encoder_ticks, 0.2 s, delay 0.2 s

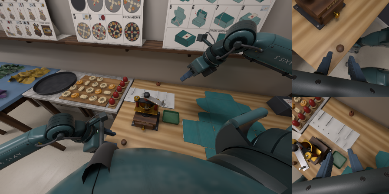R joints 139 90 -121 130 -91 76 25, 399 -329 276, 48 14 -87, 28 -96 0, 37. L joints 52 48 -73 129 -108 67 -17, 312 54 86, -2 -50 -86, -100 5 0, 40. Torso joints 441. Base. Head -20 46. Camera 105 -27 530, 66 -24 -72, -34 -94 0
3633,3070,666,3532,1014,2914,2338,37,2645,2591,1214,3520,820,2808,1850,40,441,0,0,2048,1824,2568

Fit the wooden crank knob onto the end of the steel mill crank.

3633,3070,666,3532,1014,2915,2339,37,2625,2567,1196,3498,784,2796,1853,40,441,0,0,2048,1825,2568
